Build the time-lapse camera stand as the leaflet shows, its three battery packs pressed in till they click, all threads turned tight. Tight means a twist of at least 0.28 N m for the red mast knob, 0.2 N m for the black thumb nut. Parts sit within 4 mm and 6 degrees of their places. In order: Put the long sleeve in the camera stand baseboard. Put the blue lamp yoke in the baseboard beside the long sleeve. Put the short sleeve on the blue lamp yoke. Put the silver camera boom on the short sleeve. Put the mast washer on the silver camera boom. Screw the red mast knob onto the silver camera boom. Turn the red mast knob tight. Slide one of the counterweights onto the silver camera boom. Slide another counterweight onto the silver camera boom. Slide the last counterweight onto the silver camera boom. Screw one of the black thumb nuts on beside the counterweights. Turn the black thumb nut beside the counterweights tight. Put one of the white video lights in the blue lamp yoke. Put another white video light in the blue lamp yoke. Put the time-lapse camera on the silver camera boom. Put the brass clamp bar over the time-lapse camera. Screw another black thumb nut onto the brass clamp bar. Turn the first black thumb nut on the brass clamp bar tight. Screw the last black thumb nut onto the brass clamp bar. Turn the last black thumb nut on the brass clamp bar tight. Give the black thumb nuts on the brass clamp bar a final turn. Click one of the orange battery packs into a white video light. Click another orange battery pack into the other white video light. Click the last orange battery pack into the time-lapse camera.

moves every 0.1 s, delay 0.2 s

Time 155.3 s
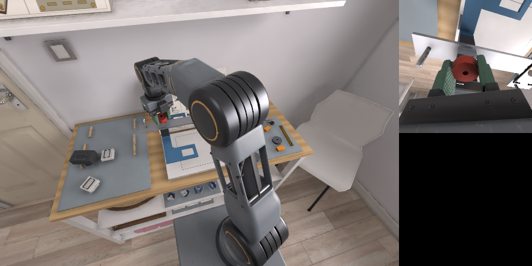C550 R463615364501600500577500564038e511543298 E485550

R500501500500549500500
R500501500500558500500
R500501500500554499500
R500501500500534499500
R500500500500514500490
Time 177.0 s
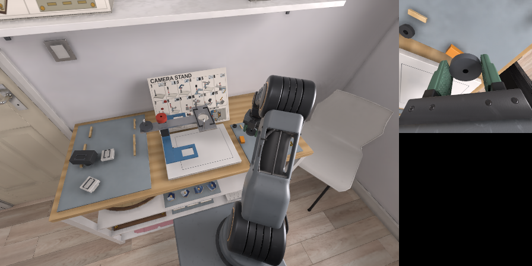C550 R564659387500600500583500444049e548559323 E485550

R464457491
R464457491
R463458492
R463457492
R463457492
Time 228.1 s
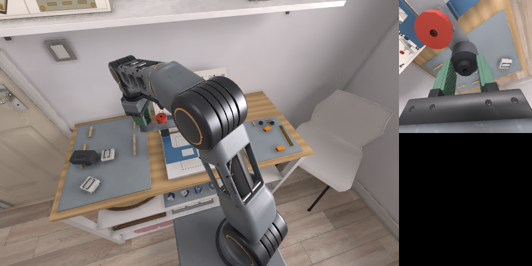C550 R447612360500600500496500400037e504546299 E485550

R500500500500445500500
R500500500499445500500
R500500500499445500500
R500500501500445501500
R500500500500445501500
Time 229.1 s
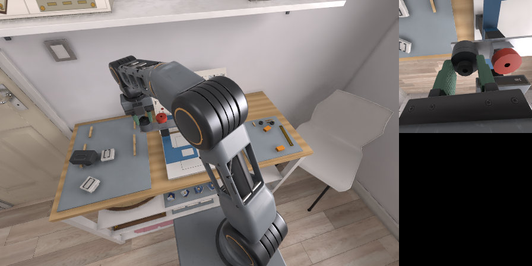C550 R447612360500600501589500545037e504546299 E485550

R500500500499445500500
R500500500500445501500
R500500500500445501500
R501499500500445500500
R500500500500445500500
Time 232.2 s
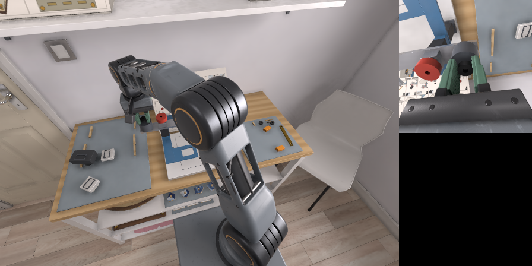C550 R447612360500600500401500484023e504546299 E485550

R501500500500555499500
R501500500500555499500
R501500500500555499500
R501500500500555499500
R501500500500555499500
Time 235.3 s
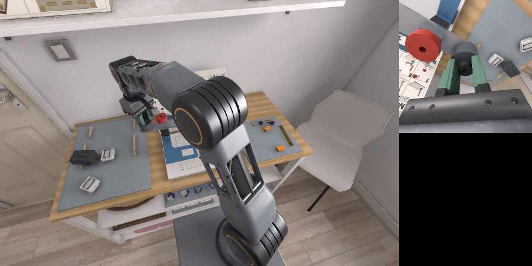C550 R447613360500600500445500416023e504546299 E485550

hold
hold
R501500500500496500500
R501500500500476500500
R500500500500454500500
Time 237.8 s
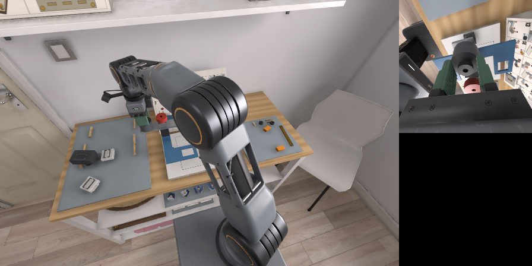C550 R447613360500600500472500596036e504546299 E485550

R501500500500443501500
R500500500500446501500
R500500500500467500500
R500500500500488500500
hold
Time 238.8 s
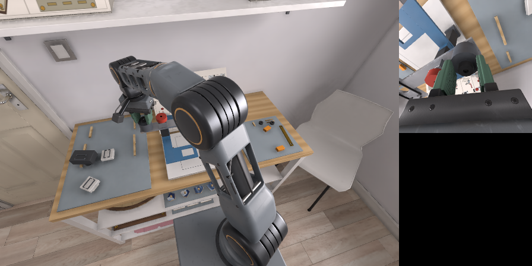C550 R447613360500600500401500513036e504546299 E485550

hold
hold
R501500500500504500500
R501500500500524500500
R501500500500546499500
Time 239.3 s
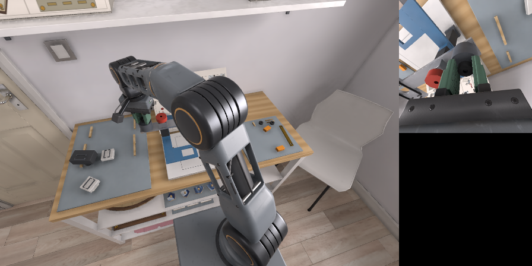C550 R447613360500600500401500513024e504546299 E485550

R501500500500556499500
R501500500500558499500
R501500500500559499500
R501500500500559499500
R501500500500558499500
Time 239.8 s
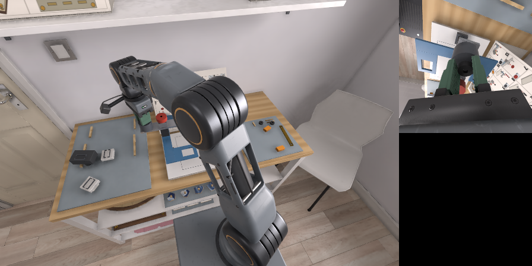C550 R447613360500600500439500579024e504546299 E485550

R501500499500558499500
R501500499500559499500
R501500499500554499500
R501500499500534500500
R500500500500513500500
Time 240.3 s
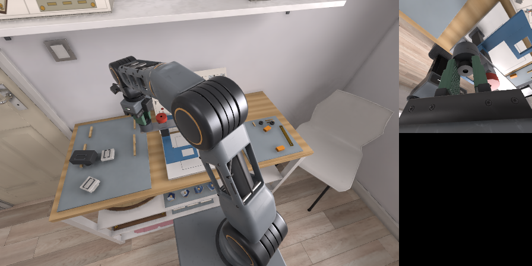C550 R447613360500600501543500590024e504546299 E485550

R500500500500502500490
hold
hold
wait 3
R500500500500524500500
R500500500500544500500
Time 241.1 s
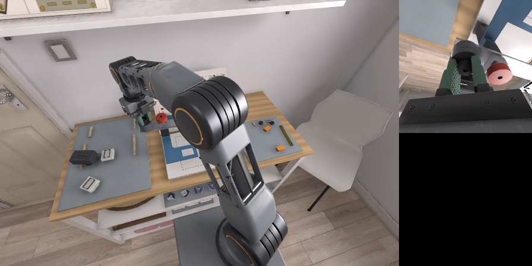C550 R448613360500600500568500573022e504546299 E485550

R500500500500533500500
R500500500500513500500
hold
hold
R500500500500524500500
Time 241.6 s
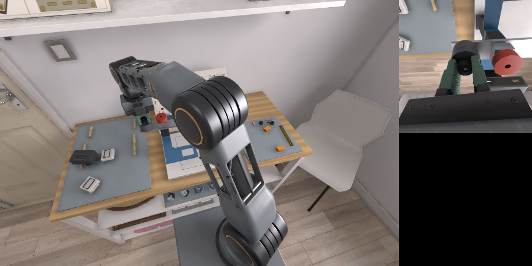C550 R448613360500600500593500538022e504546299 E485550

R500500500500545500500
R500500500500534500500
R501500501500513500500
R501500501
hold
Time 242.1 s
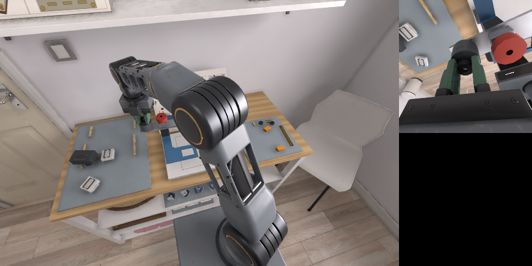C550 R447613360500600500600500497023e504546299 E485550

R501500500500501499513
hold
hold
R501500500500501500500
hold
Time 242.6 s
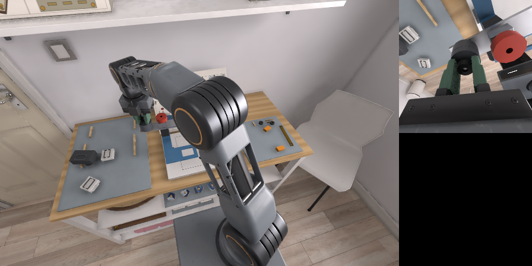C550 R447613360500600500600500495025e504546299 E485550

hold
R500499500
R500495500
R500489500
R502482495500499500500
R506479489500497500500
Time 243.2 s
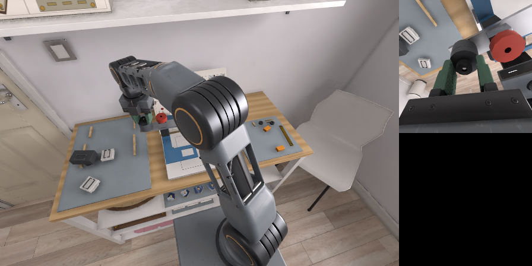C550 R448612360500600500600500494036e504546299 E485550

R511481477500495500500
R516487466500493500500
R520491457500491500500
R522493454500491500500
R523495452499490500500
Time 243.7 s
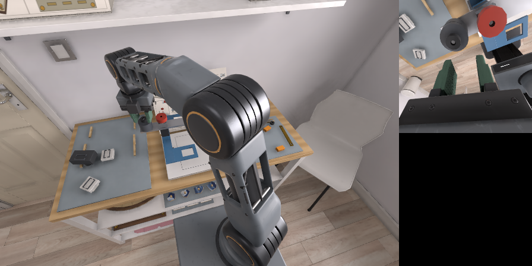C550 R452603350500600501600500501036e511540290 E485550

R523495452499490499500
R522495455499491499500
R520496459500491500500
R515497469500493500500
R509498480499496499500
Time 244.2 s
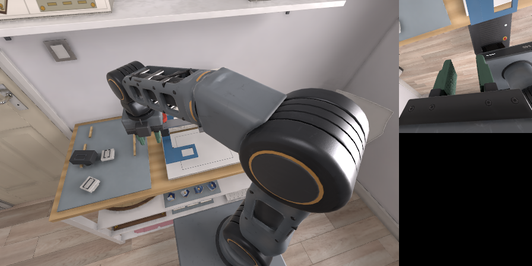C550 R464600325500600501598500519036e528534272 E485550

R504499491
R501500497
hold
hold
hold
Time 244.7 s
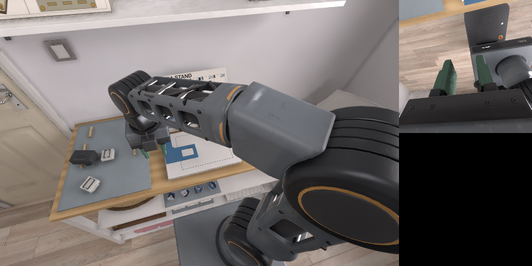C550 R469599316500600500597500526036e536534266 E485550

B495500506
B487500515
B479499527
B470499538
B462498546
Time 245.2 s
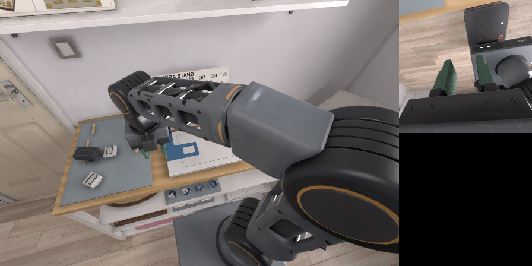C550 R469599316500600500597500526036e536534267 E485550

B455498554
R500499498 B449497562
R500500499 B443496569
B439496574
R501500499500499500500 B436496575
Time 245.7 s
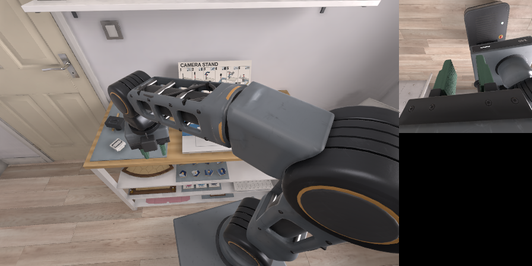C550 R468599315501600500597499526036e535534269 E485550

B435495577
B434495580
B435495577
B438496573
R500500501 B441496570
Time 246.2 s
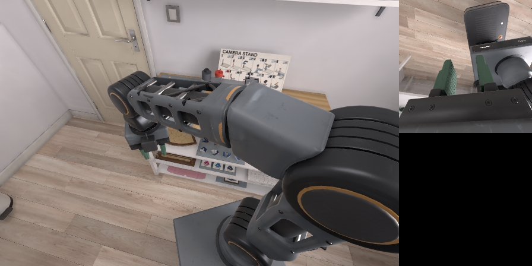C550 R469599315501600500596499527036e535534270 E485550

B445496565
B451497559
B458497549
B466498540
R501500502 B474499530
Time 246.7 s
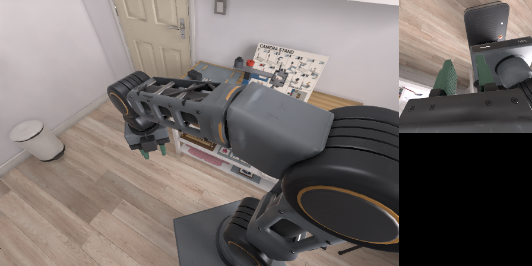C550 R468599315501600500596499527036e535534269 E485550

B483499519
B492499510
B501499503
B512499501
B523499503
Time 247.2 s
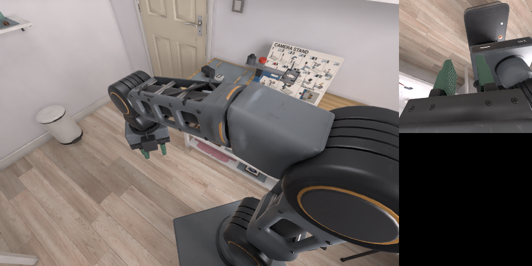C550 R469599316501600500596499527036e536534266 E485550

R500500502500501500500 B532500506
B541500508
R500500500 B549500507
B556500505
B562500504
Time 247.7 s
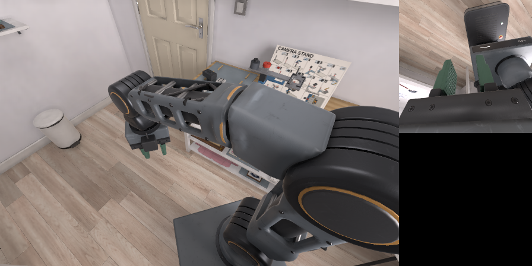C550 R469599316500600501597499526036e536534264 E485550

B565500504
B567501504
R500500500 B568501504
B567501502
B563501501
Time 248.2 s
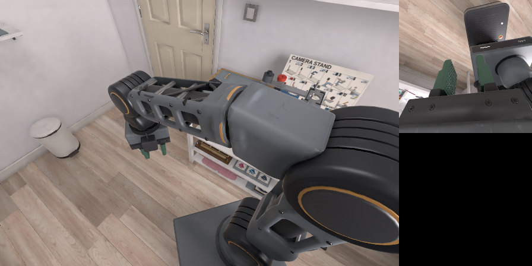C550 R469599316500600500597499526036e537534262 E485550

B558501501
B552501500
B545501500
B536500499
B527500499
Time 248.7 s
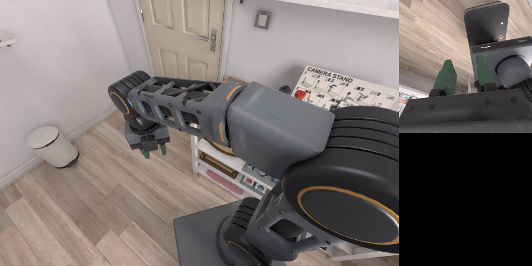C550 R469599316501600500597499526036e537534263 E485550

B517500499
hold
B502500493
B505500483
B509500471
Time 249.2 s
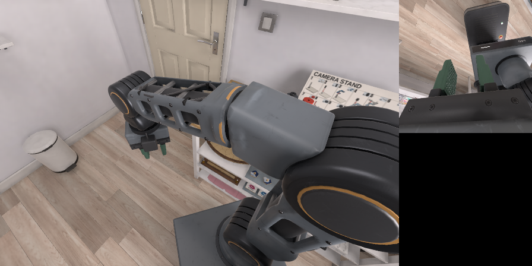C550 R469599316501600500597499526036e536534266 E485550

B513500461
R501500500 B516500452
B519499443
B521499436
B524499431
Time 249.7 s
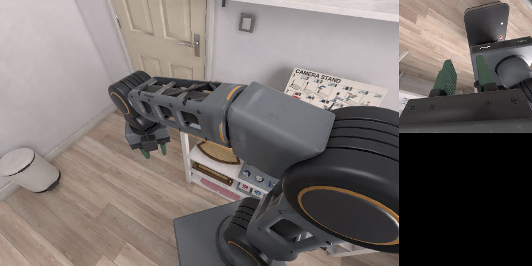C550 R469599316501600500597499526036e536534265 E485550

B526499427
R500500501 B527498422
B527498420
B527498420
B527498422
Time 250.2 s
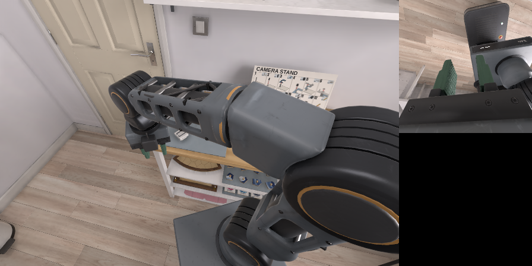C550 R469599316501600500597499526036e536534264 E485550

B526498425
B525498430
B523499436
B520499443
B517499450
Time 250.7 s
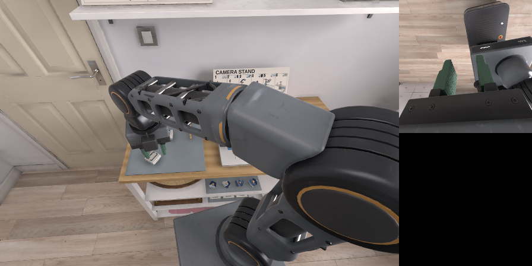C550 R469599316501600500597499526036e536534265 E485550

B514499458
B511499470
B507500481
B503500492
R500500498
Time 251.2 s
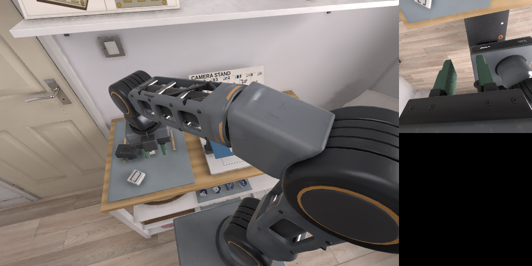C550 R469599316500600500597499526036e536534265 E485550

hold
hold
hold
R497505505500496500536
R493513511500491500500
R488523519500485500500
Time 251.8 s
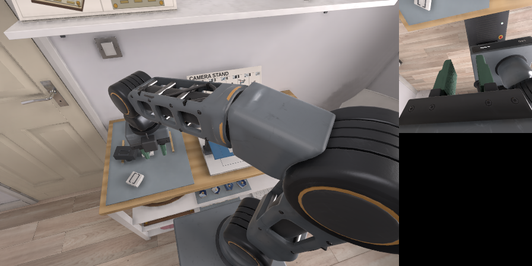C550 R469599315500600500597499526036e536534266 E485550

R483531526500479500500
R480536530500475501500
R479538532500473501500
R479539533500472501500
R479539534500472500500
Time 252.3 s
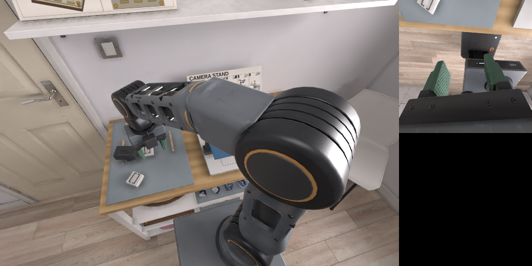C550 R461612326500600500584500555063e524535276 E485550

R479539533500473500500
R479539533501473501500
R479539533501473501500
R479539533500472501500
R478539533500472501500
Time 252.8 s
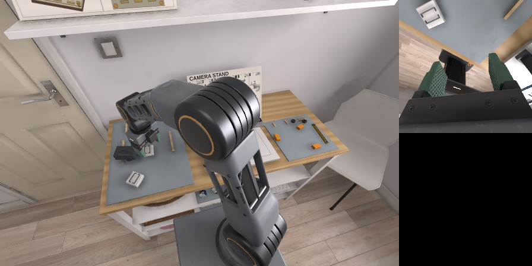C550 R450634344501600500546500589072e505544294 E485550

R478538533500473501500
R479537532501474501500
R481534529501476501500
R486526522500482501500
R491517515500488501500
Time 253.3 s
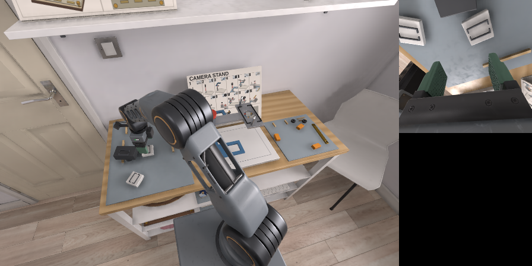C550 R439654362500600500497500600072e491562310 E485550

R496507507501494500500
R499502502501498500500
hold
hold
R500505500
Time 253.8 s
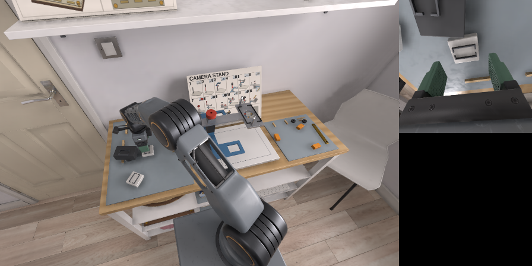C550 R434663368500600500477500597072e486571316 E485550

R500512500
R499520500
R499525500
R500525499
R500520499
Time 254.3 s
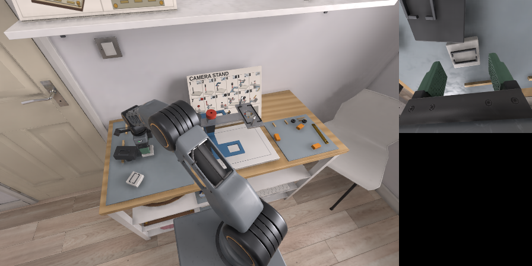C550 R434668369500600500477500597072e485574317 E485550

R500513500
R500507500
hold
hold
hold
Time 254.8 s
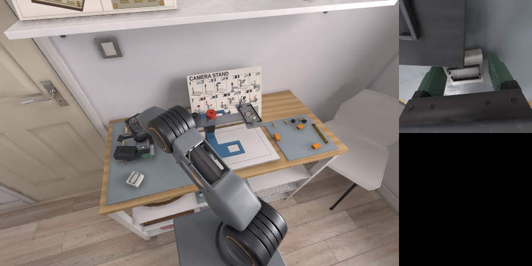C550 R434677368500600500477500597072e483579318 E485550

R500500500500500501460
R500500500500500501460
R501500501500500500460
hold
R500500500
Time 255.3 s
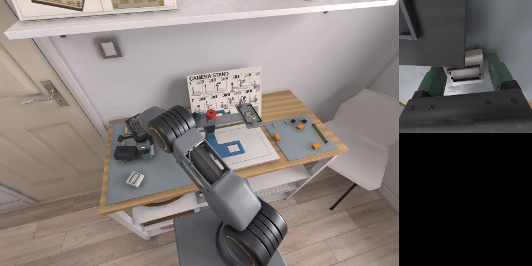C550 R434677368499600500477500597072e483578319 E485550

hold
hold
hold
R500500500500500500460
R500500500500500500460
R500500500500500500490
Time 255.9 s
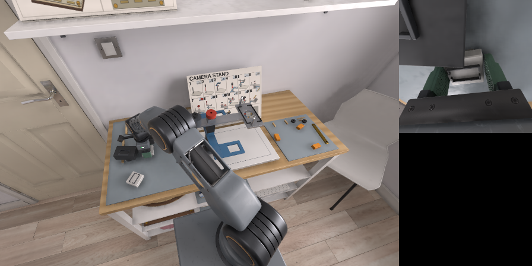C550 R434677368500600500477500597056e483579319 E485550

R500500500500500500490
R500500500500500500490
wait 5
R501495500
R502488501
R507478502
R514471504
R522465507
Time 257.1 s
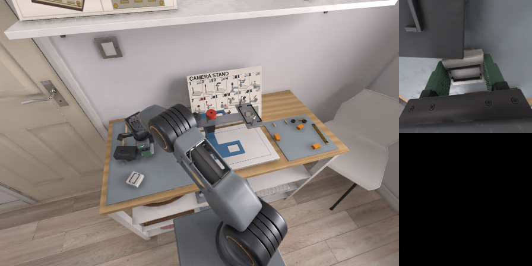C550 R435674369500600500477500597055e484577318 E485550

R529462510500500500500
R533461511
R533461511
R534461511
R534461511500500500500
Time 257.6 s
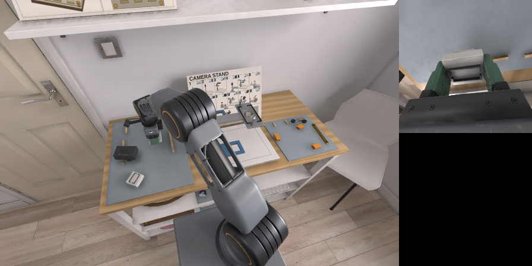C550 R449654373499600500477499597055e494564316 E485550

R534462511
R533462511
R534461511
R534463512
R536470513
